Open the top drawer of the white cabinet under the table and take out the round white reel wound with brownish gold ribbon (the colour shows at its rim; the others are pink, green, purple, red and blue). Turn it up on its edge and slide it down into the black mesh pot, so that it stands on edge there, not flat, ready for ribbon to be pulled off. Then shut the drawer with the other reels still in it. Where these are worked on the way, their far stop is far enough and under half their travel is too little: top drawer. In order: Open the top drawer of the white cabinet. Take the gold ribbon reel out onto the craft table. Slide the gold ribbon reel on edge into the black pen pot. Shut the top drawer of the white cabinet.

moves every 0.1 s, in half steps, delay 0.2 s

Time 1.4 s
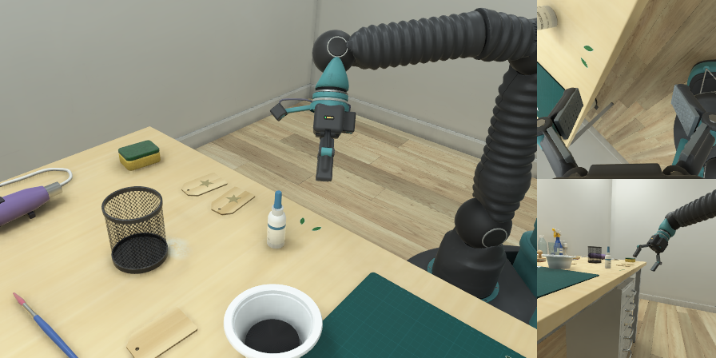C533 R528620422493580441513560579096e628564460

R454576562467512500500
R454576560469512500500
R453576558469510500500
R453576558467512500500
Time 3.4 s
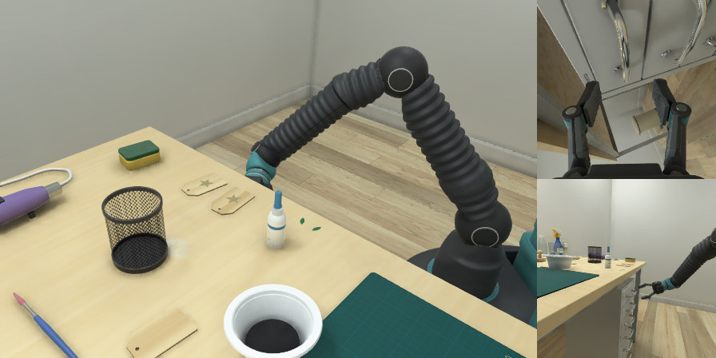C533 R488668442476531408523594526056e572586477

R483516459500502500460
R490508471500502500460
R496504485500500500460
R499502496500500500475
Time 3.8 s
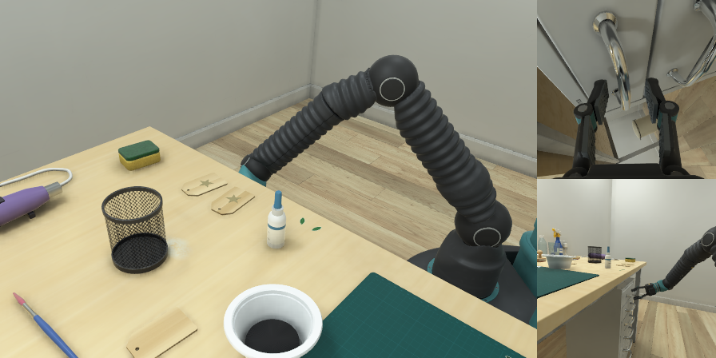C533 R484672434475531408523594526025e568588473

hold
hold
R518502520
R538502544
R559502565
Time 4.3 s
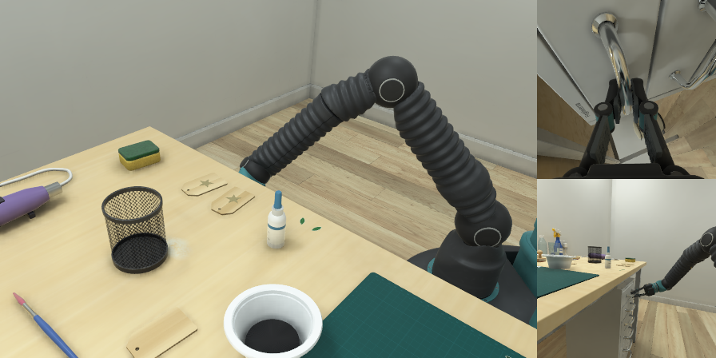C533 R484672434475531408523594525010e569588473

R567502575
R571502581
R573502582
R574502584
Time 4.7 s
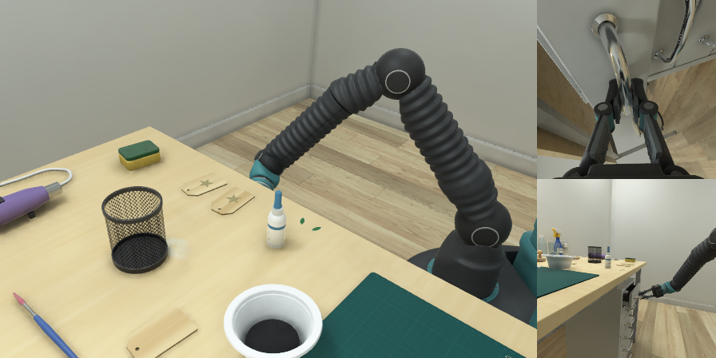C533 R496672447475531408523594525010e576584481

R574502584
R573502582
R573502582
R573502582
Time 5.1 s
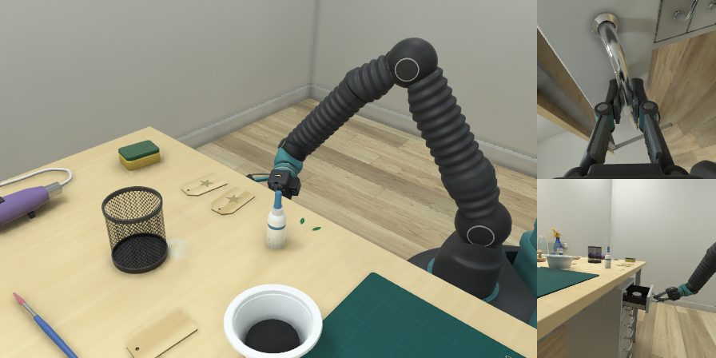C533 R512672465475531408523594525010e584582489

R571502581
R564502570
R553502559
R537502538
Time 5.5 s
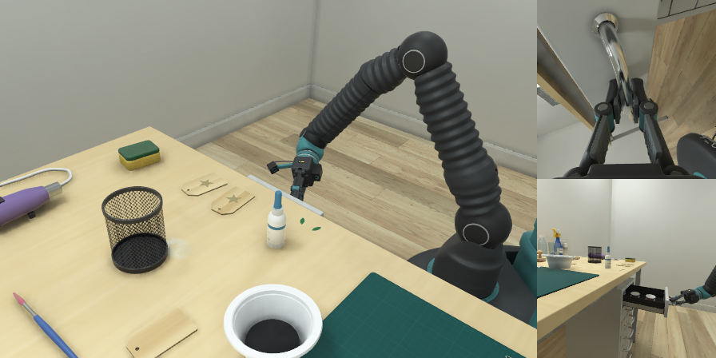C533 R527672482475531408523594525010e591581497

R520502520502498501526
R510502506
hold
hold
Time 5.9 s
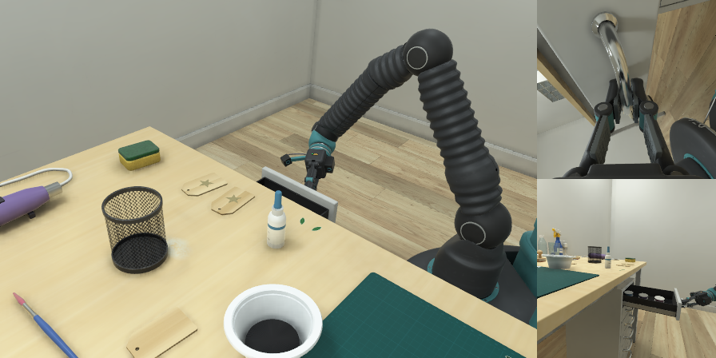C533 R533672489475531408523594525010e593581499

hold
R500500500500500500500
hold
hold
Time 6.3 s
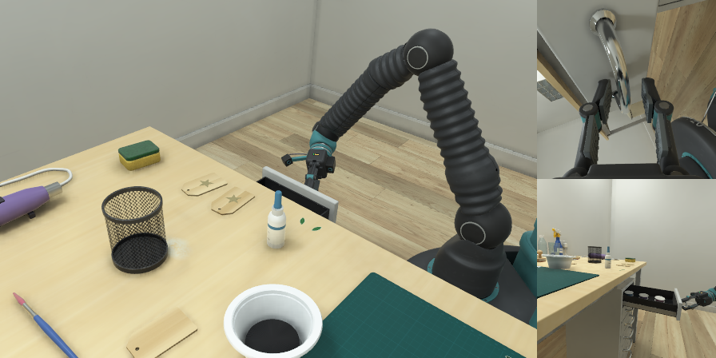C533 R534672489475531408523594526036e593581499

R508488531
R515474556502500499500
R511456549510502497500
R502442524517504493500
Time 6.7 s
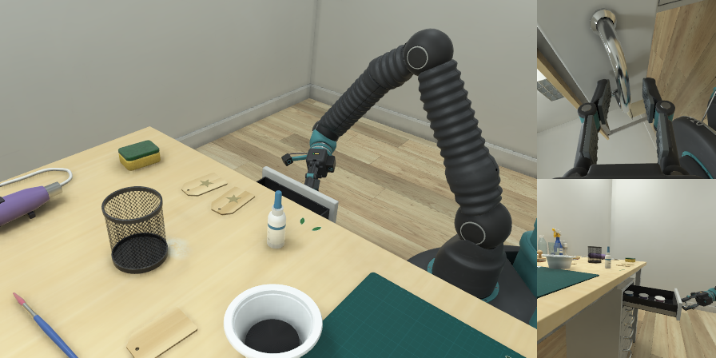C533 R535670494475531408523594526036e595580501

R494430502524506490500
R486426487528506488540
R476432471530506488500
R467446459529506486500
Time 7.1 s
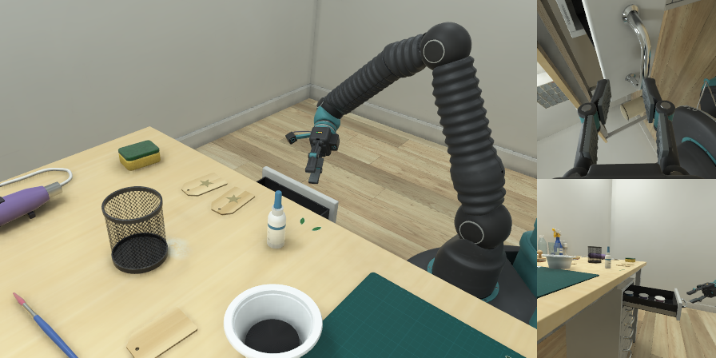C533 R535657498474545415530588538036e605572489

R457462445527506487500
R453472440525506491500
R469484461515504496500
R490494486506502498500
